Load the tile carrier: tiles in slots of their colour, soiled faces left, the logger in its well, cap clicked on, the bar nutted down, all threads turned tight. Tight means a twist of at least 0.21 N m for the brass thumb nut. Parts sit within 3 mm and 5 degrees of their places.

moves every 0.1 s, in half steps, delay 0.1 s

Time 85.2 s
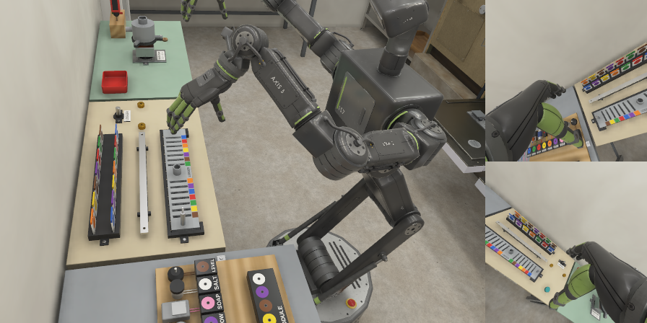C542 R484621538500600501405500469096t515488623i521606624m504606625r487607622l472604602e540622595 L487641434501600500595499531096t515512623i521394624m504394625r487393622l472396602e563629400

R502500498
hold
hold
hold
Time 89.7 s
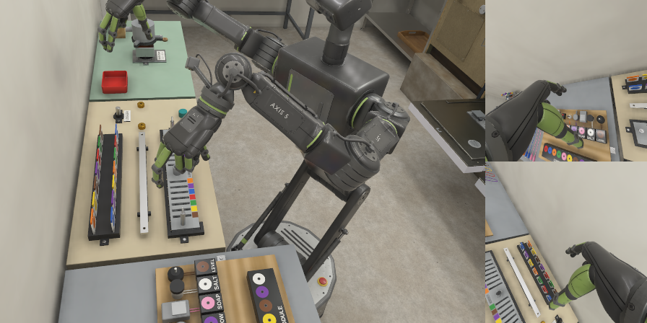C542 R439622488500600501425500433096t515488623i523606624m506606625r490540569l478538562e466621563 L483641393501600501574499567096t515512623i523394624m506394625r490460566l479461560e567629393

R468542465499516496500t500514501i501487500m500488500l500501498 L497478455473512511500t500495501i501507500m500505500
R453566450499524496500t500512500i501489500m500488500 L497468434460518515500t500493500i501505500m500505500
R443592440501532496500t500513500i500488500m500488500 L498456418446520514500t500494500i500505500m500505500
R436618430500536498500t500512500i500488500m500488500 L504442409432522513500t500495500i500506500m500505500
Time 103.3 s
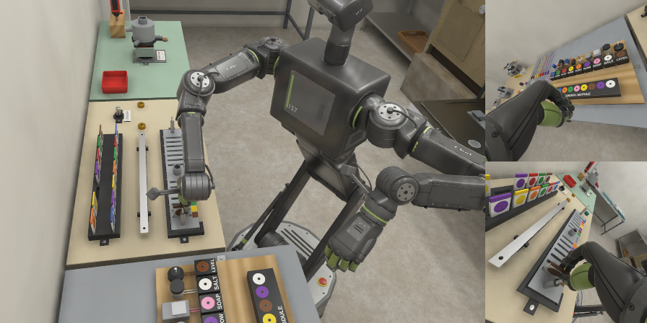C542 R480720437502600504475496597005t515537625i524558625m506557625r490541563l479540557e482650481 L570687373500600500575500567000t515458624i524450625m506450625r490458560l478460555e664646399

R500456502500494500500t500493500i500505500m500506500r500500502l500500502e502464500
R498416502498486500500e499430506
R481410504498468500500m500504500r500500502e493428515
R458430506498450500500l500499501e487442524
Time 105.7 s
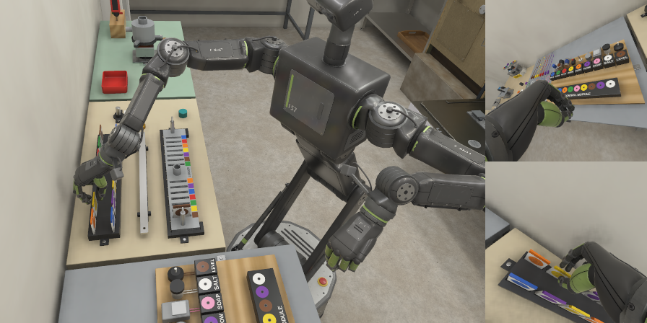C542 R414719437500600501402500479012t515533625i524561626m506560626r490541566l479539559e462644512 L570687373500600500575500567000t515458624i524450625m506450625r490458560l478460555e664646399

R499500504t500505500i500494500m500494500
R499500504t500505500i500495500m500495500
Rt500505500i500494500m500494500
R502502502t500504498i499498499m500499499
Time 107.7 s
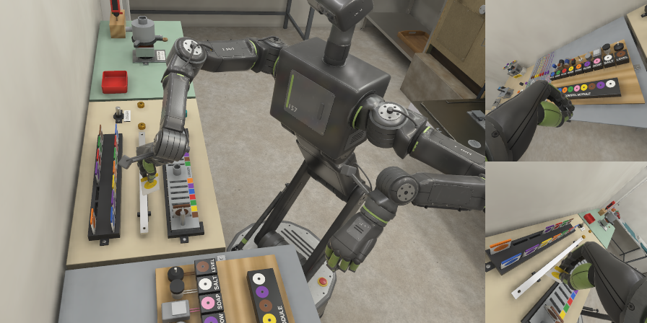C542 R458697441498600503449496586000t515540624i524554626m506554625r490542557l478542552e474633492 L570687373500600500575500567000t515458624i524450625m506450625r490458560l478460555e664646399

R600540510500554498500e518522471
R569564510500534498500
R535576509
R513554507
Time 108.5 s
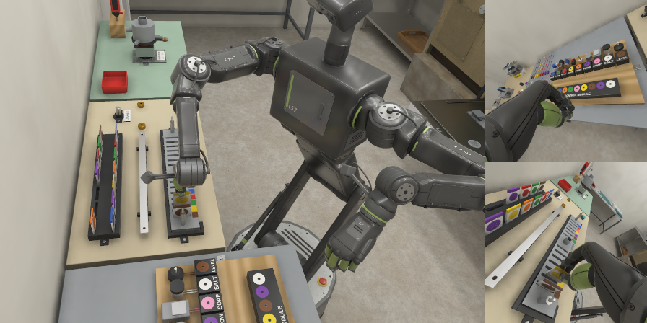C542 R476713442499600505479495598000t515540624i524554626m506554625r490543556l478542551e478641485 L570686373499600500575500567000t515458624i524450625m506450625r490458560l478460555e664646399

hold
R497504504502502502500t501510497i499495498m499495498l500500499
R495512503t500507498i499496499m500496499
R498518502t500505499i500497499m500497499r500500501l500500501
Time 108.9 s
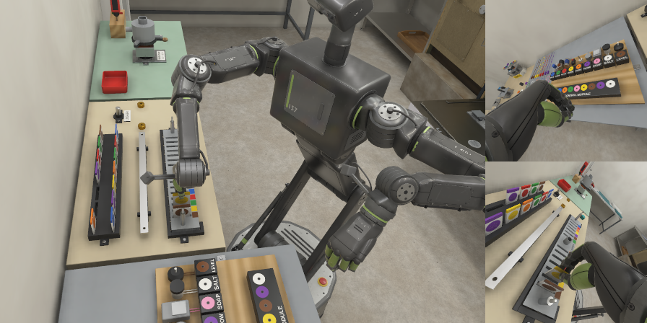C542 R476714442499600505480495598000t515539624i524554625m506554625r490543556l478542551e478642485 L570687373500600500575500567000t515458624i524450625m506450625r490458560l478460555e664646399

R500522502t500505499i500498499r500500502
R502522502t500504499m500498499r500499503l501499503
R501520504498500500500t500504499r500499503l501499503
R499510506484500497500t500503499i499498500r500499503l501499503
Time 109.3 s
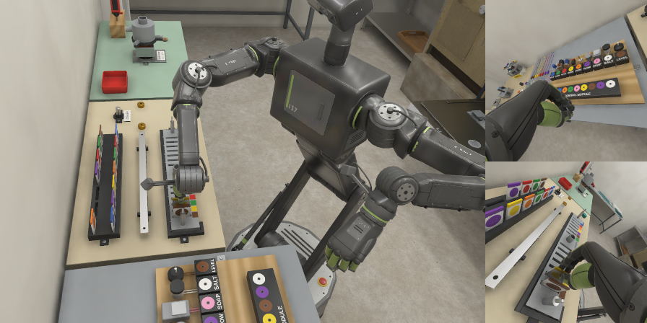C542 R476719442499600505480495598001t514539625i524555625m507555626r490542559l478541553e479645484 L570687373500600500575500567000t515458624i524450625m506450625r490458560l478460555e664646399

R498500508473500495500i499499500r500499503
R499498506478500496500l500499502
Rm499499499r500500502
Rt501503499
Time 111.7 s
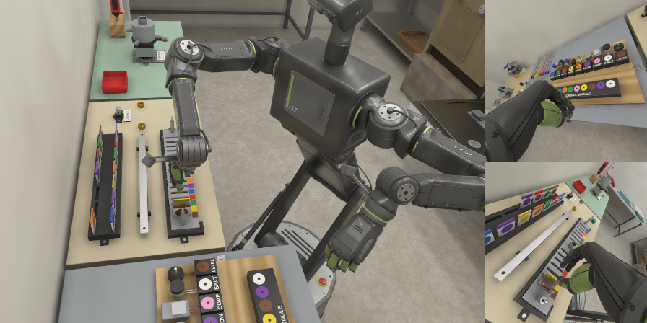C542 R473705444502600492461508592017t515531625i523562626m506562625r490541565l479539559e473634494 L570687373499600500575500567000t515458624i524450625m506450625r490458560l478460555e664646399

R413494568502438502500e463474584
R405506577504438503500e465478597
R405506577501438504500
R405506577501438504500
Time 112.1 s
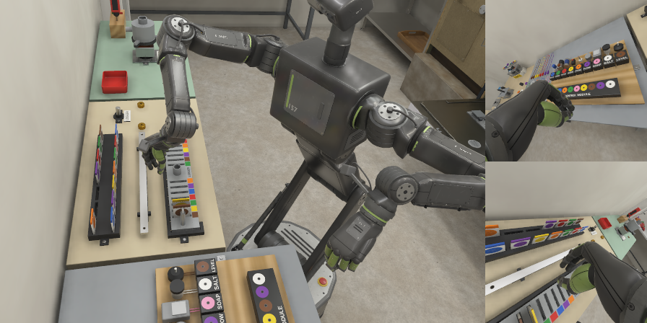C542 R454704459503600495423505564017t515531625i523563626m506563625r490540566l479539559e465627513 L570686373499600500575500567000t515458624i524450625m506450625r490458560l478460555e664646399

R407504578503436505500
R408504576503436505500e487526630
R406508575501438504500e495540629
R408518576501438504500e506548625
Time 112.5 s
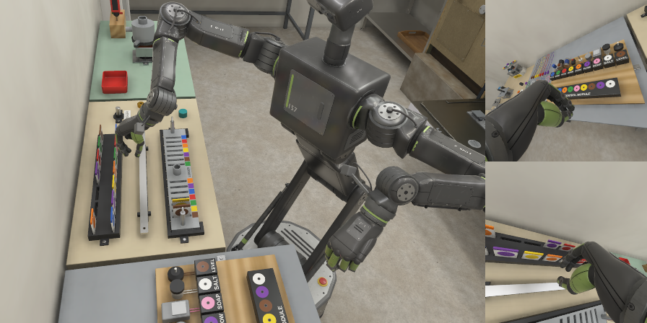C542 R433705475502600498402503520017t515531625i523563626m506563625r490540566l479539559e460629540 L570687373499600500575500567000t515458624i524450625m506450625r490458560l478460555e664646399

R417530569501442504500e512550604
R448552547502456502500e509542559
R478566520502472502500e502542523
R495548503e497534504
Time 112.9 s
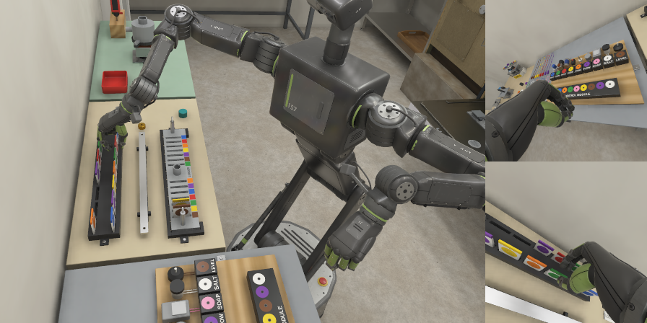C542 R418714487501600500402501482017t515531625i523563626m506563625r490540566l479539559e461639562 L570686373500600500575500567000t515458624i524450625m506450625r490458560l478460555e664646399

R500518498
R502502500
hold
hold
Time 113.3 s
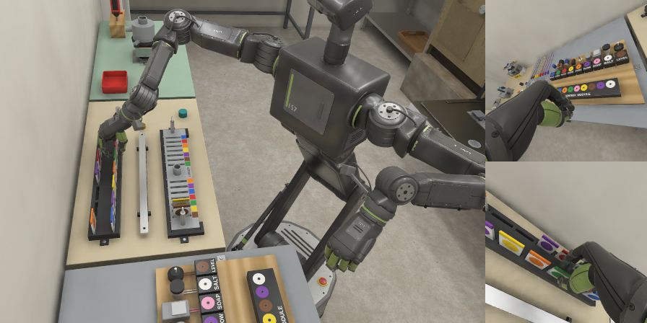C542 R417719487500600500402500479017t515531625i523563626m506563625r490540566l479539559e461643562 L570687373500600500575500567000t515458624i524450625m506450625r490458560l478460555e664646399

hold
hold
R500498500
Rt500507500i500494500m500495500
R500500502500498502500
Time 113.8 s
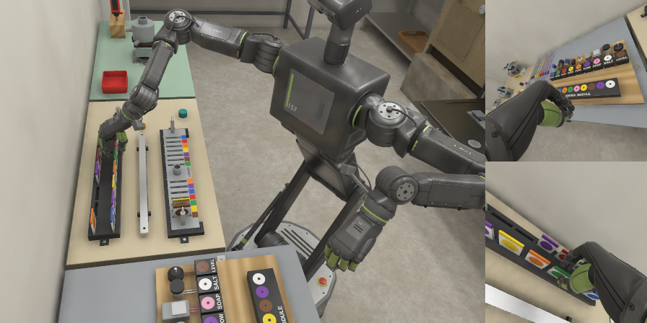C542 R417719487500600500402500480017t515531625i523563626m506563625r490540566l479539559e461643562 L570686373500600500575500567000t515458624i524450625m506450625r490458560l478460555e664646399

R499500504t500507500i500493500m500495500
R499502504t500506500i500493500m500495500
Rt500506500i500494500m500495500
Rt500502499i500498499m500495500
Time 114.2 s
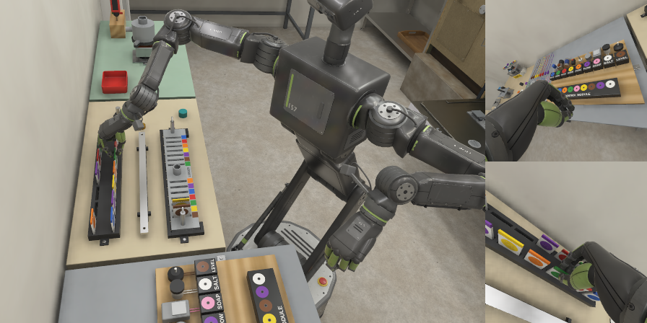C542 R417719487500600500402500479003t515538625i524555626m506556626r490540566l479539559e461644563 L570686373500600500575500567000t515458624i524450625m506450625r490458560l478460555e664646399

R502502502t500506498i499495498m500499499
R502504502t500511497i499494498m500498498r500501499l500500499
R502500502t501517495i499495498m500497498r500500497l500500497
R502496502t502517494i499495498m500496498l501500497
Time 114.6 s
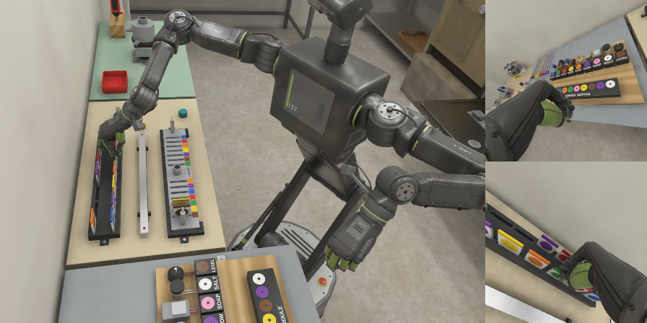C542 R417719487499600500402499479000t515537625i524552626m506554625r490540566l479539559e461644563 L570686373500600500575500567000t515458624i524450625m506450625r490458560l478460555e664646399

R505474503500506500500r500500497
R514436503500518502500r500500497l501501498
R529416500500534502500t501515495l500500498
R544422492500552500500t502515495r500500497l500500498
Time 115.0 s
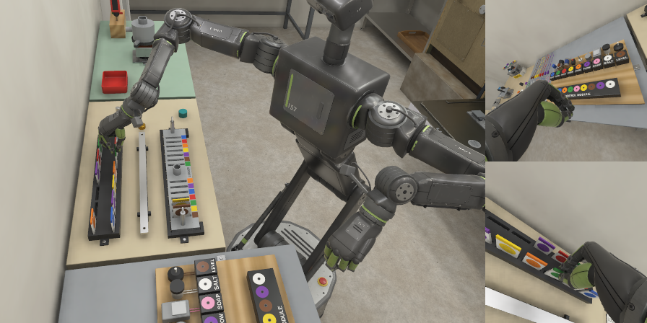C542 R418713488499600500401499485000t515539625i524551626m506554625r490540562l479540556e461642563 L569687373500600500575500567000t515458624i524450625m506450625r490458560l478460555e664646399

R560444475502562500500l500500498e486464426
R573468451502564500500t503515495m499494497r500501497l500501498e484464393
R583482433502566500500e487482369
R588490428502568500500e497488361
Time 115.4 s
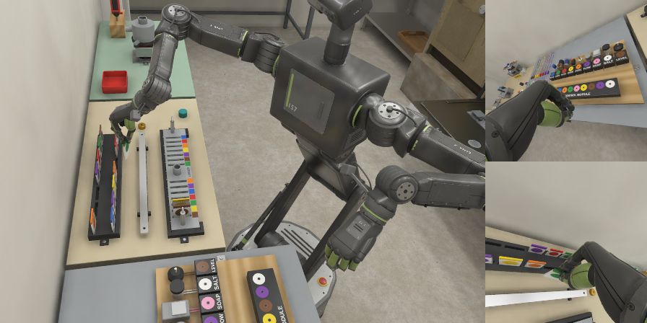C542 R430701482498600500404498528000t514538625i524551626m506555625r490540559l479540553e459635550 L570686373500600500575500567000t515458624i524450625m506450625r490458560l478460555e664646399

R590494426502566500500r499501499l500501499e515474352
R590492424502566500500e535456352
R588490426502566500500e548462359
R588490428502566500500t504516495r500501499l500500499e556478372
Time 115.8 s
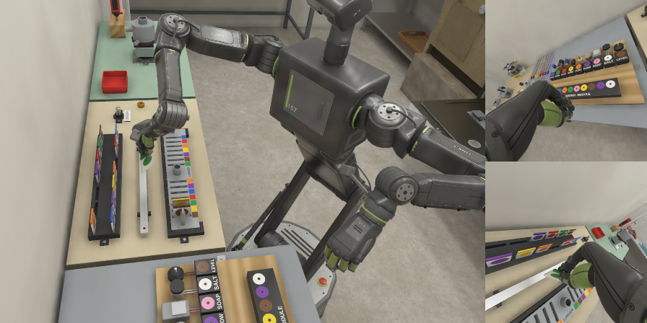C542 R449699466498600503430497571000t514538625i524551626m506554625r490541557l478541552e463629519 L570687373500600500575500567000t515458624i524450625m506450625r490458560l478460555e664646399

R587502432502562500500e552506390
R586520437500558500500e545532407
R570546457500544500500
R542570486500520500500
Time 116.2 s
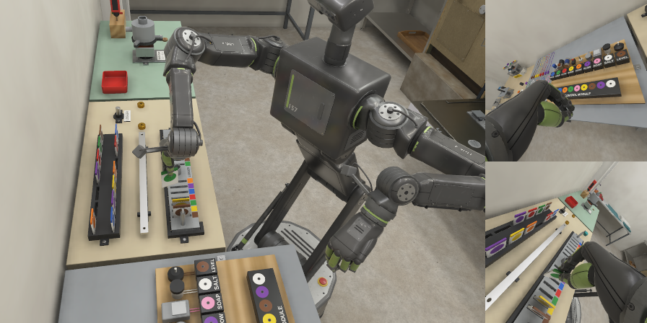C542 R469700450498600505470495595000t515538625i524551626m506554625r490542556l478541551e474629494 L570687373499600500575500567000t515458624i524450625m506450625r490458560l478460555e664646399

R520564504
R507532507
R501508504
hold
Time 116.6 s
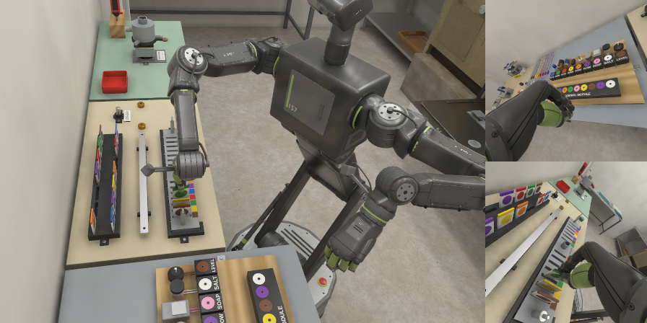C542 R475712448498600505479495598000t515538625i524551626m506554625r490542556l478541551e476637489 L570687373500600500575500567000t515458624i524450625m506450625r490458560l478460555e664646399

hold
R500498502
hold
R499498504498506500500t504513496i499498499m500496498r500501499
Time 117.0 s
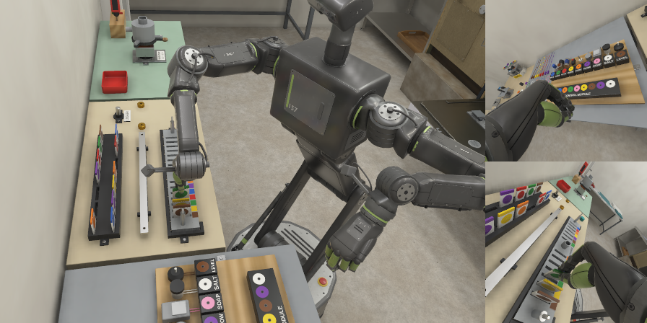C542 R475713448499600505479495598000t515538625i524551626m506554625r490542556l478541551e476637489 L570687373499600500575500567000t515458624i524450625m506450625r490458560l478460555e664646399

R497498504496514497500t504511496i499499499m500497498r500501500
R495498503495518497500t503509497m500498499r500500501l501500501
R495498503494520499500t502508497i500499499r500499503l501499502
R497506504496516499500t502508498i500500499m500498499r500499503l501499503
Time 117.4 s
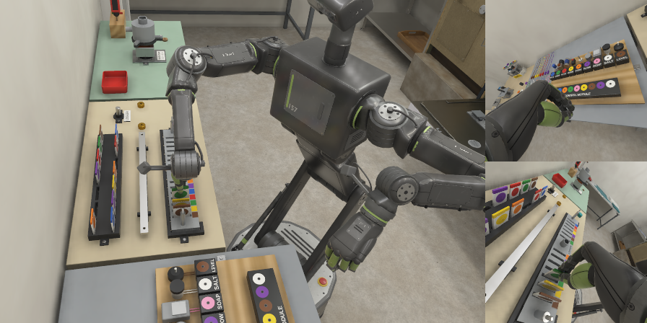C542 R474713448500600503487497599000t515538625i523551626m506555625r490543556l478541551e474638491 L570687373500600500575500567000t515458624i524450625m506450625r490458560l478460555e664646399

R500516502t502507498r500499503l500499503
R500522502m500499500r500499503l500499503
R500522502500500500500t502506499r500499503
R499516504492500500500l501500502
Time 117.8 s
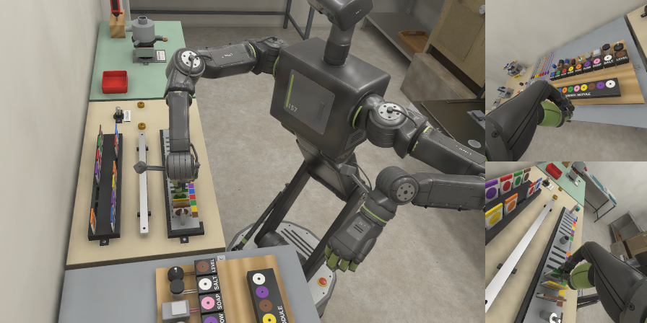C542 R474716448501600501494499600001t515537625i524551626m506555625r490541560l478540555e474640491 L570687373500600500575500567000t515458624i524450625m506450625r490458560l478460555e664646399

R500506508476500499500r500500502
R500498508474502499500t501506498
R499496506486500499500l500500501
hold
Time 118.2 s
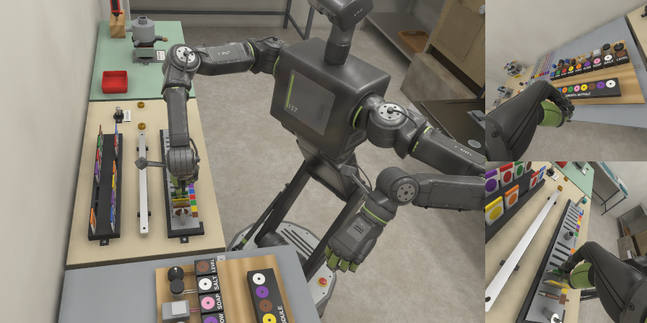C542 R474719448501599488495512599001t514537626i523551626m506555625r490541563l479540557e470639497 L570687373500600500575500567000t515458624i524450625m506450625r490458560l478460555e664646399

R502498500
hold
Rr500500501
Rt501499500i500501500m500501500
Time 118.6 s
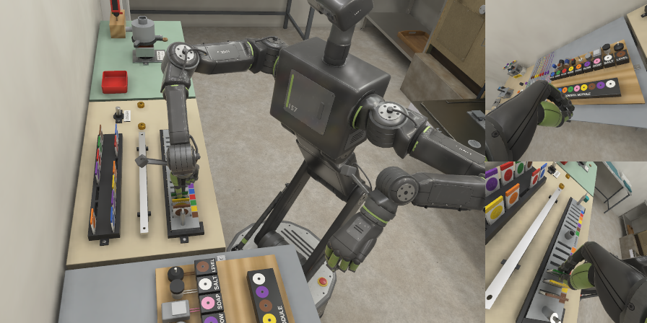C542 R474718448501599487495513599001t514537625i523551626m506555625r490541563l479540557e470639497 L570687373499600500575500567000t515458624i524450625m506450625r490458560l478460555e664646399

hold
hold
Rt501499500i500501500
Rm500501500
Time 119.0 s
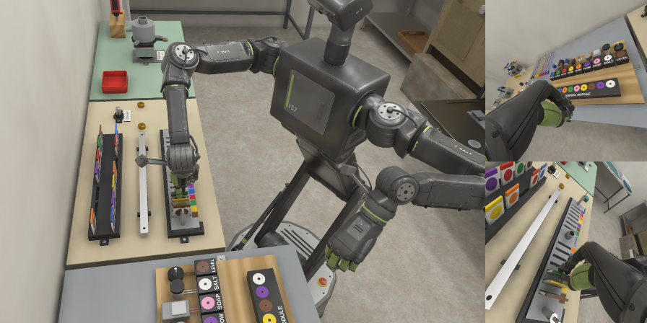C542 R474718448501599487495513599004t514534626i523550625m506556625r490541564l479540557e470639497 L570686373500600500575500567000t515458624i524450625m506450625r490458560l478460555e664646399

Ri500501500
Rt501499500i500501500
hold
hold
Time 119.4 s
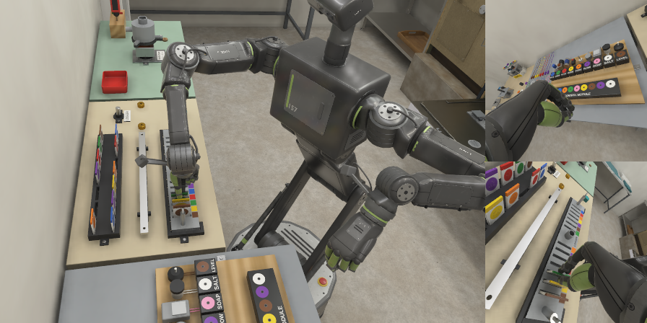C542 R474718448501599487495513599005t514532626i522548625m506557625r490541564l479540557e470639497 L570687373500600500575500567000t515458624i524450625m506450625r490458560l478460555e664646399

hold
Rt501499500i500501500m500501500
hold
hold
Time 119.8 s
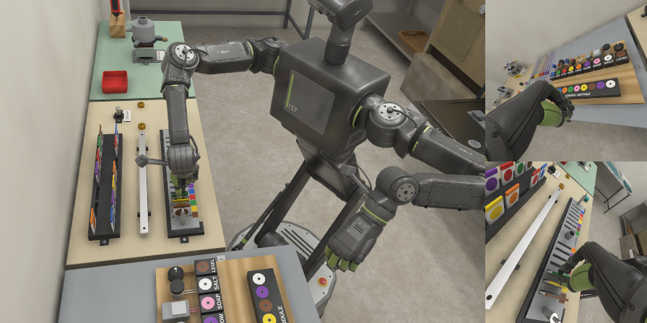C542 R474718448501599487495513599006t514530626i522547624m506557625r490541564l479540557e470639497 L570687373500600500575500567000t515458624i524450625m506450625r490458560l478460555e664646399

Rt501499500i500501501m500501500
hold
hold
Rm500501500
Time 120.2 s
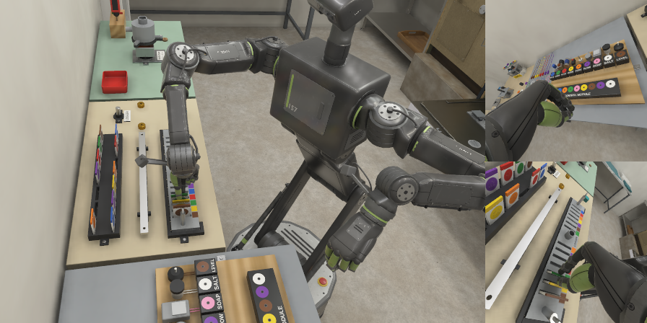C542 R474718448501599487495513599009t515528626i522547624m506558625r490541564l479540557e470639497 L570687373500600500575500567000t515458624i524450625m506450625r490458560l478460555e664646399

Rt499500500i500501500
hold
Rm500501500
Rt500501500
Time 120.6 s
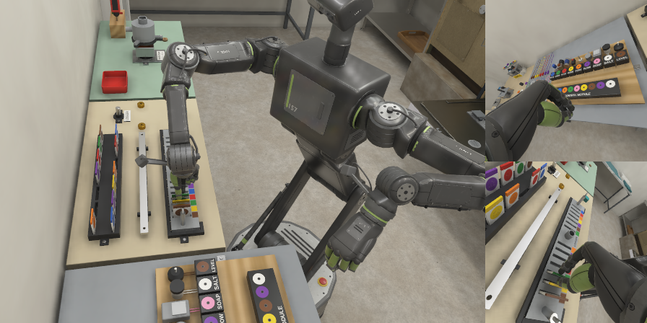C542 R474718448501599487495513599010t515528626i522547624m506559625r490541564l479540557e470639497 L570687373500600500575500567000t515458624i524450625m506450625r490458560l478460555e664646399

Ri500501500
Rm500501500
hold
Rt500501500
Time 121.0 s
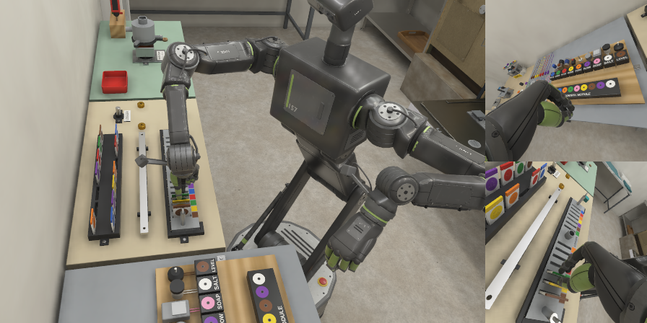C542 R474718448501599487495513599010t515529626i522548624m506560625r490541564l479540557e470639497 L570687373500600500575500567000t515458624i524450625m506450625r490458560l478460555e664646399

Ri500501500m500501500
Rt500505499m500499500r500499502l500499502
Rt500513498i502501501m500495500
Ri502501501
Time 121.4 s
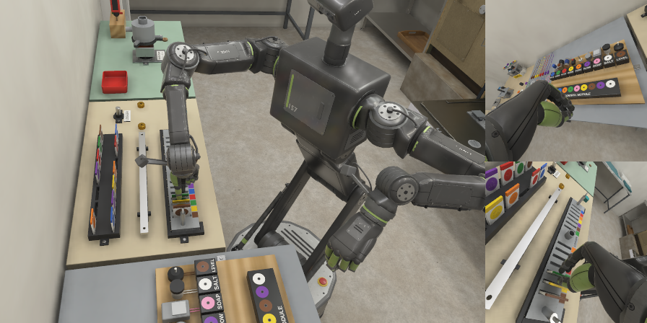C542 R474718448501599487495513599009t515531626i522549624m506561625r490540565l479539558e470639497 L570687373500600500575500567000t515458624i524450625m506450625r490458560l478460555e664646399

Rt500504499i501502501m500495500
Rm500495500
Rt500506498i499497499m500499499
Rt501508498i500496499r500501498l501501499
